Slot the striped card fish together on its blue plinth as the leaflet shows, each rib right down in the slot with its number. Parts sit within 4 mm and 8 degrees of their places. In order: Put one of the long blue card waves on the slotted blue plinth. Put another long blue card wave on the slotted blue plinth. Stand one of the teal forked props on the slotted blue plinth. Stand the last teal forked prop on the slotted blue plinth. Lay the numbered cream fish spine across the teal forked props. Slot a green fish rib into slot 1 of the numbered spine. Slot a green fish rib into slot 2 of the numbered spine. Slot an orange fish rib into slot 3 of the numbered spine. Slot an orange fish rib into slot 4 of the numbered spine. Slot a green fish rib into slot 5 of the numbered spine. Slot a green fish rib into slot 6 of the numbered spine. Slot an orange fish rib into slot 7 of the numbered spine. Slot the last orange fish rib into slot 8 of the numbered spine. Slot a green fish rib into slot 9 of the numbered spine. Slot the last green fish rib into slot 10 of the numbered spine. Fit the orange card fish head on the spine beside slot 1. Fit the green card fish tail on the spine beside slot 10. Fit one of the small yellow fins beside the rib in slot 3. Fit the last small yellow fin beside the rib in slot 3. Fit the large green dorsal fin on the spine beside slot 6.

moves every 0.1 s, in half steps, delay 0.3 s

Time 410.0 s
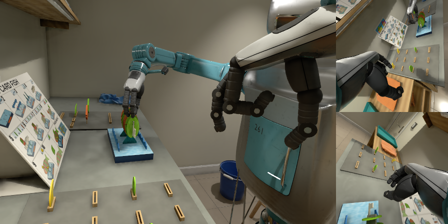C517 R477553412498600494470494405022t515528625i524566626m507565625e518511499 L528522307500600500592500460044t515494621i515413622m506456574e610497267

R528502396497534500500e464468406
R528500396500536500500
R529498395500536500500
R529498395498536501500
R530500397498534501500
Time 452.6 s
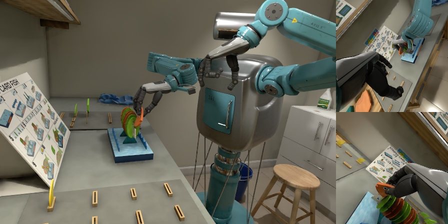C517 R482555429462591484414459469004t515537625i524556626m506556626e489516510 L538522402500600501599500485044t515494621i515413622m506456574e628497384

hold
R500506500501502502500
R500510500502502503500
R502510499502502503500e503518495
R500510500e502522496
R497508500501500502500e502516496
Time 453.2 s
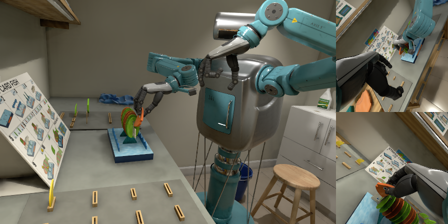C517 R482556429461591484415458470004t515537625i524556626m506556626e489517510 L538522402500600500599500485044t515494621i515413622m506456574e628497384

R496504498
R495500497502500499500
R492498496502500493500
R486498496506500482500
R482496494509500473500e497486505
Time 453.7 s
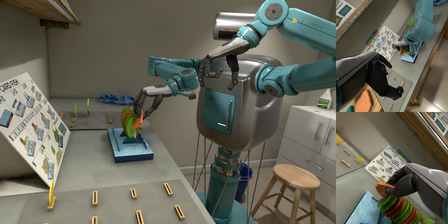C517 R482558429460590486415457469004t515537625i524556626m506556626e490520509 L538522402500600500599500485044t515494621i515413622m506456574e628497384

R481496492511500468500e498482501
R482496494512500470500
R485500494510500474500
R489500496507500479500
hold
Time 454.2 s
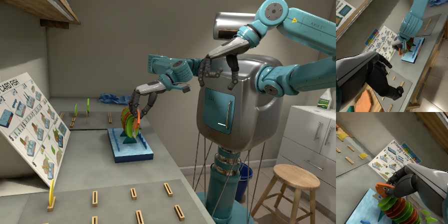C517 R479557428479597492408477467004t515537625i524556626m506556626e489518510 L538522402500600500599500485044t515494621i515413622m506456574e628498384

R497500500502500496500
hold
R500500500
hold
hold
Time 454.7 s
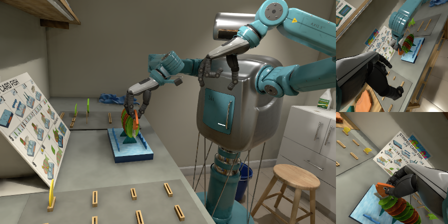C517 R477558427491600497406491467004t515537625i524556626m506556626e490518509 L538522402500600500599500485044t515494621i515413622m506456574e628497384

hold
R500506500
R500512500500502503500
R500518500
R503520500501502502500
R503516500
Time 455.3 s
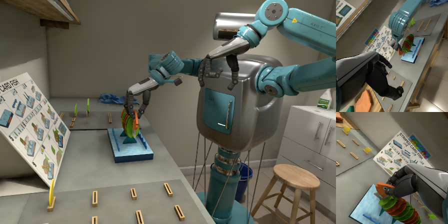C517 R477558427491600497406490467004t515537625i524556626m506556626e490518509 L538522402500600500599500485044t515494621i515413622m506456574e628497384

R500510500
hold
Rt500505498i500498499m500497499
R500500500
hold
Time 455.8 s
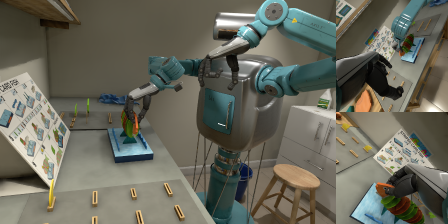C517 R477562427489599498406489468004t515537625i524556626m506556626e490520508 L538522402500600500599500485044t515494621i515413622m506456574e628497384

hold
R500506500
R500512500500500503500
R500518500501500504500
R500522500504500505500
